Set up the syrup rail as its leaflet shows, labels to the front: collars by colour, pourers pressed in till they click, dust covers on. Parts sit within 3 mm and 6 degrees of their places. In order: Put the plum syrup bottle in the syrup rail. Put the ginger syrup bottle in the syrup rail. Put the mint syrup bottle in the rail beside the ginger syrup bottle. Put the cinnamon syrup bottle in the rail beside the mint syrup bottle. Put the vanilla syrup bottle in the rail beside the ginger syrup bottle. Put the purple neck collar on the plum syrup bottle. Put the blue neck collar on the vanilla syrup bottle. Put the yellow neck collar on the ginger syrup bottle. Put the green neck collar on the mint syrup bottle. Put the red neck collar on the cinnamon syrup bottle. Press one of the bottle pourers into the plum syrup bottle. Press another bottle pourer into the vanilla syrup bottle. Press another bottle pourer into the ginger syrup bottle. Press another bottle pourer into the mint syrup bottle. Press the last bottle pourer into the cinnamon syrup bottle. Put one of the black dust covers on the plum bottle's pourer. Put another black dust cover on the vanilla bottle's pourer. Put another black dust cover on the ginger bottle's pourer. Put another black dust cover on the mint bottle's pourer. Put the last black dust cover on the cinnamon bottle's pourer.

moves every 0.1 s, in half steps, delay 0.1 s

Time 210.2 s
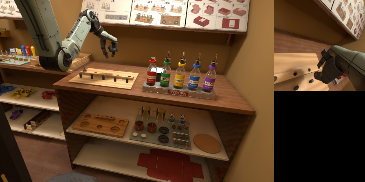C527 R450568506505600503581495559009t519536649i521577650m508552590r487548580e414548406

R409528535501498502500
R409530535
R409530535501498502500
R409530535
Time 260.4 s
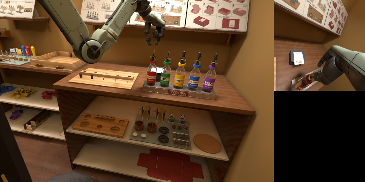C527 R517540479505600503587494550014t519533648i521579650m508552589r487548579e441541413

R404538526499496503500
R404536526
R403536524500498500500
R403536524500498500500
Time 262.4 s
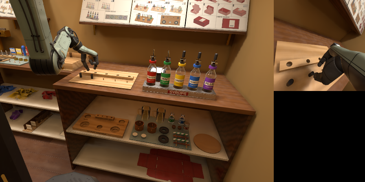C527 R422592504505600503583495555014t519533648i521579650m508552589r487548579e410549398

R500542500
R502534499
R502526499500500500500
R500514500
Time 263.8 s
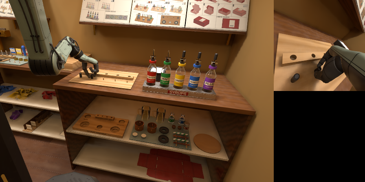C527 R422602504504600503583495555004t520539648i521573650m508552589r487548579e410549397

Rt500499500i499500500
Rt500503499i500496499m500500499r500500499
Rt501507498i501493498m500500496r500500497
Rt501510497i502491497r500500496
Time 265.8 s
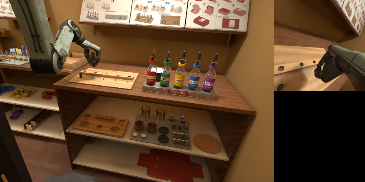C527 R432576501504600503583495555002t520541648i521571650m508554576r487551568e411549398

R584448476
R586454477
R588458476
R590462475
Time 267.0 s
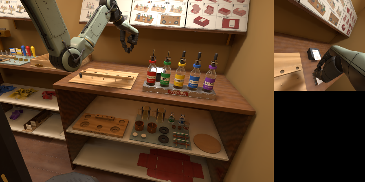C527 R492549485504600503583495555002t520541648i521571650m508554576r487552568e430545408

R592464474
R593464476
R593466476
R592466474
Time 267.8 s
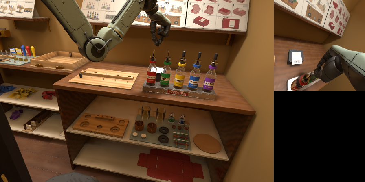C527 R531536474504600503583496555002t520541648i521571650m508554576r487552568e454536413

R558514484
R528520493
R508518498
hold
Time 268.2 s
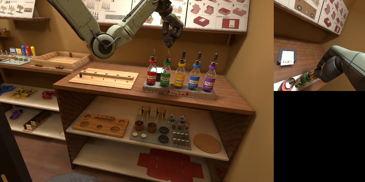C527 R545538470504600503583496555002t520541648i521571650m508554576r487552568e461533412

hold
hold
hold
hold
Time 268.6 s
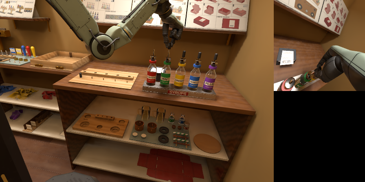C527 R544539470504600503583495555002t520541648i521571650m508554576r487552568e460533412

R498504501
R497510499
R499512498
R500510500
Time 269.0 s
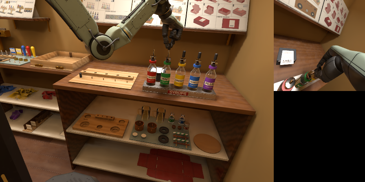C527 R544540470504600503583495555002t520541648i521571650m508554576r487552568e460534412

R501510502
R500512500
R500512500
R500510500
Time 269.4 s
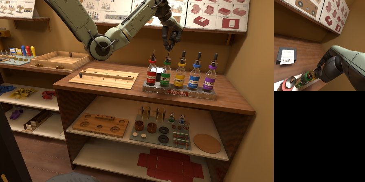C527 R544543470504600503583495555002t520541648i521571650m508554576r487552568e458535411

R500510500
R499510498
R499510498
R498510501
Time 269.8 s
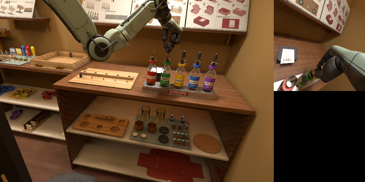C527 R544545470504600503583495555002t520541648i521571650m508554576r487552568e457535410

R498510501
R500510500
R500510500
R500510500
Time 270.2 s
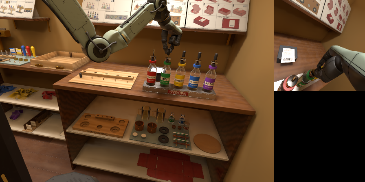C527 R544547470504600503583495555002t520541648i521571650m508554576r487552568e456536410

hold
hold
Rt500506498i501493498
Rt500502500i500498500
Rt500499500i500501500
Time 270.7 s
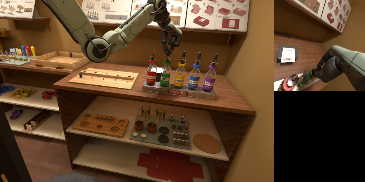C527 R544548470504600503583495555002t519541648i521571650m508554576r487552568e456536410

hold
Rt500499500i500501500
R500502500i500501500
Rt501498500i500502500
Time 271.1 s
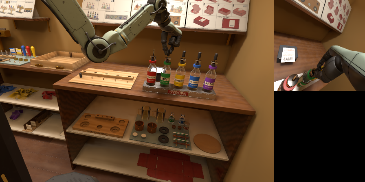C527 R544548470504600503583495555005t519539648i521573650m508554576r487552568e456536409

hold
Rm500500501r500499501
Rt500499500i500501500m500500502r500498506
Rt499499500i499502500m500499508r500497508
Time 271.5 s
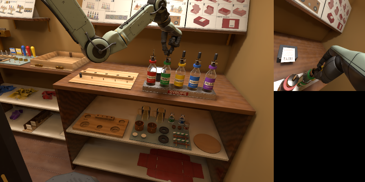C527 R544548470504600503583495555007t520538648i521574650m508554577r487551568e456536409

Rm500499506r500498508
Rt500499500m500497506r500499506
Rm500498505
Rr500500502
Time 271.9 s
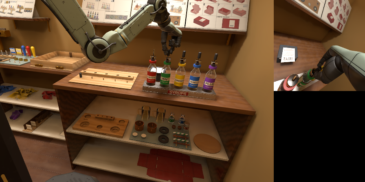C527 R544548470504600503583495555008t519537648i521576650m508551585r487548578e456536409

R500496500t500497500i500502500
R500484500t500496500i500503500m499501502r500500501
R498468501
R490456503m500501501
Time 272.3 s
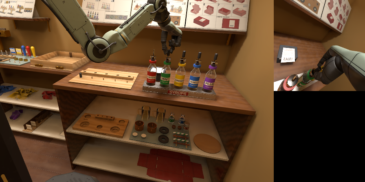C527 R544546470504600503583495555012t520534648i521579650m508551588r487548579e457535410

R476452507500498500500m500501501
R445466514
R415488522
R400508526500498500500
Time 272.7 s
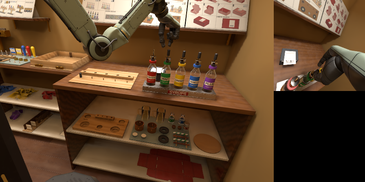C527 R538538472505600503583494556014t520533648i521580650m508552589r487548580e456535412

R398520527
R400528526499498503500
R400534526499498503500
R402536527
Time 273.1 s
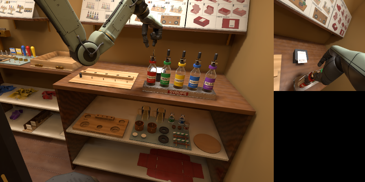C527 R513542478505600503582494556014t520533648i521580650m508552589r487548580e439543410

R402536527498498501500
R401536525
R401536525501496502500
R404536526
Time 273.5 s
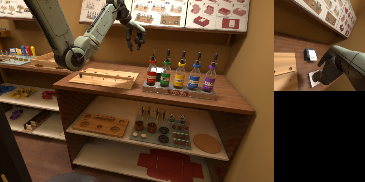C527 R491550484505600503582494557014t520533648i521580650m508552589r487548580e426547404

R404536526
R404534526
R403534524499498503500
R401536525499496503500
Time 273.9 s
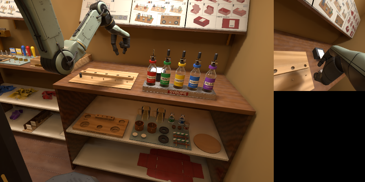C527 R472557489505600503581494558014t520533648i521580650m508552589r487548580e419549400

R402536527
R404536526500498500500
R404536526
R402534527501498502500
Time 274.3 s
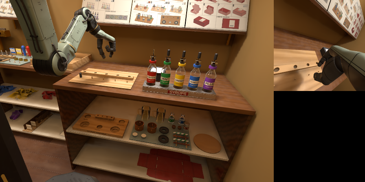C527 R447566496505600503580494560014t520533648i521580650m508552589r487548580e413549396

R403534524
R403538524499496503500
R404540526
R407542527
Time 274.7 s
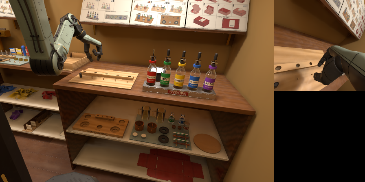C527 R428573501505600503579494561014t520533648i521580650m508552589r487548580e411549397

R410548525501498502500
R417554521
R428560516
R456560512501498502500
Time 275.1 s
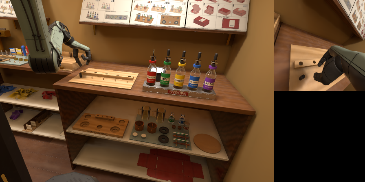C527 R406586506505600503579494562014t520533648i521580650m508552589r487548580e405548403

R481554507
R494548501
R500544500
R502536499
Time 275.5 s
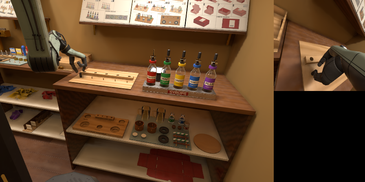C527 R401598508505600503578494562014t520533648i521580650m508552589r487548580e405548402

R502526499
R500514500
hold
hold
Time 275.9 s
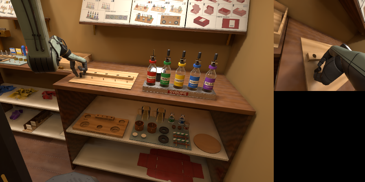C527 R401602508504600503578494562014t520533648i521580650m508552589r487548580e405548402

Rt500499501
Rt500502501i500496500
Rt500504500i500495500
Rt500506500i500495500
Rt500506500i501495500
Ri501495500
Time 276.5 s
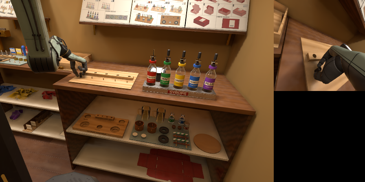C527 R401602508504600503578494562009t520536649i521575650m508552590r487548580e405548402

Rt500505500i501495500
Rt500505500i500497500
Rt500504499i500496499
Rt501507497i501493497m500500497r500501497
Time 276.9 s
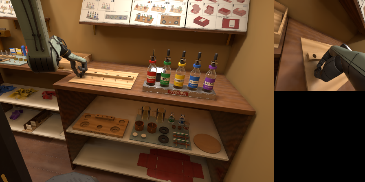C527 R401602508504600504578494562002t520540650i521572651m508552590r487548580e405548402

Rt501510496i502489496m500500496r500500496
hold
Rm500500496r500500497
Rm500500496r500500497
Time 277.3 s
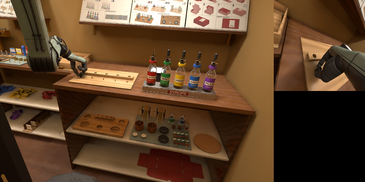C527 R401602508504600503578494562001t520541648i522570650m508552586r487548576e405548402

Rm500500496r500500497
Rm500500496r500501497
R500490500m500500496r500501497
R500476500
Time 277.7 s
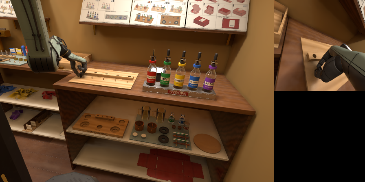C527 R401602508504600503578494562001t520541648i522570650m508552580r487549572e405548402

R504466500i501490497m500500497r500501497
R510460497
R532454491m500501498r500501498
R558454484r500501498
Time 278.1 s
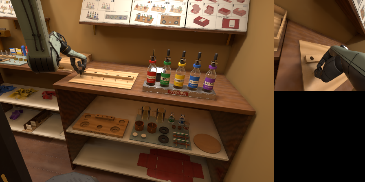C527 R403594507504600504578494562001t520541648i522570650m508553577r487550569e406549401

R576454479
R585454475
R590454475
R588456476
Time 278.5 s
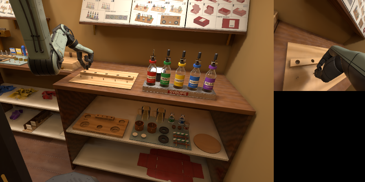C527 R421584502504600504578495562002t520541648i522570650m508553576r487551567e410550395

R588456476499500498500
R591456477
R591456477
R590456475
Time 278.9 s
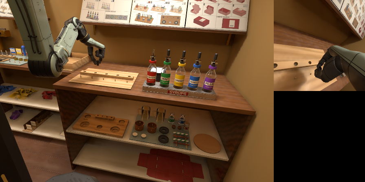C527 R441574497504600503578495563002t520541648i522570650m508553576r487551567e413550393

R590456475
R590456475
R590456475499498498500
R590456475
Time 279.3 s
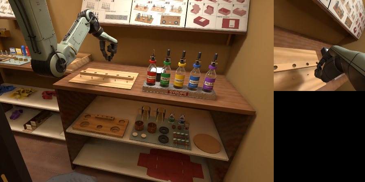C527 R461564492504600503578495563002t520541648i522570650m508553576r487551567e417549396

R591456477
R589456478
R588456476
R590456475
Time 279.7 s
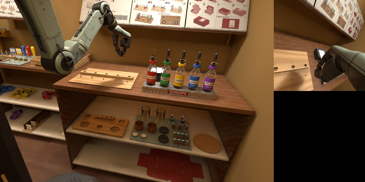C527 R481554486504600503577495563002t520541648i522570650m508553576r487551567e424548402

R590456475
R590458475
R592458474500500500500
R592460474
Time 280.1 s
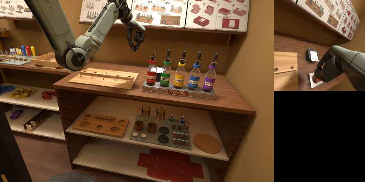C527 R501544481504600503577495563002t520541648i522570650m508553576r487551567e437544409

R588466476
R582474478
R563488481
R538502489
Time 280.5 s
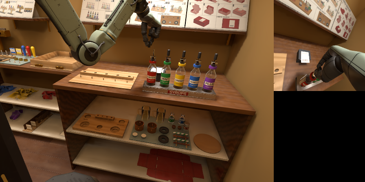C527 R520538476503600503577496564002t520541648i522570650m508553576r487551567e449539411

R516506495
hold
R498500501501500497500t501506499i501493498m500501499
Rt501504499i500496499m500500501r500500502
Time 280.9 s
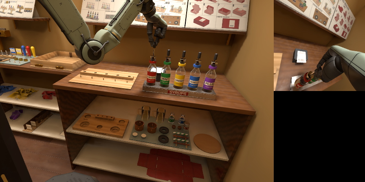C527 R524539475503600503577495563002t520541648i522570650m508553576r487551567e450539411

Rm500500503r500499503
Rr500499503
Rm500499503r500499502
R500500500
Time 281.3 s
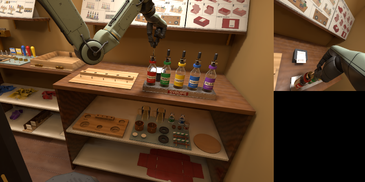C527 R524539475504600503577494563003t520541649i521571650m508553579r487550570e449539411

hold
R500504500
R499508498
R499510498
R499510498
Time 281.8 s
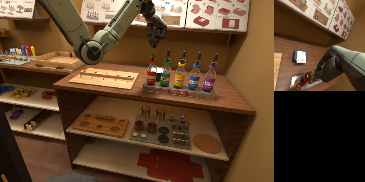C527 R523540475504600503577494563002t520541649i521571650m508552580r487550571e449539410

R500510500
R500510500
R500510500
R500510500
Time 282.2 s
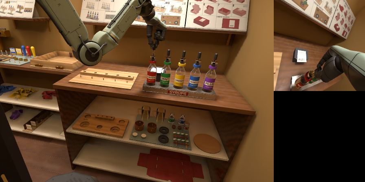C527 R523542474504600503577495563002t520541649i521571650m508552580r487550571e447540409

R500510500
R500512500
R500512500
R500512500
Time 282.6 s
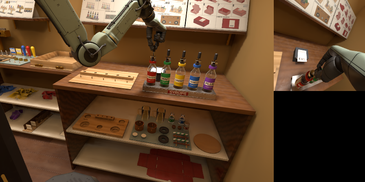C527 R523545475504600503577495564002t520541649i521571650m508552580r487550571e446541408

R499510498
R497510499
R498510501
R500510500
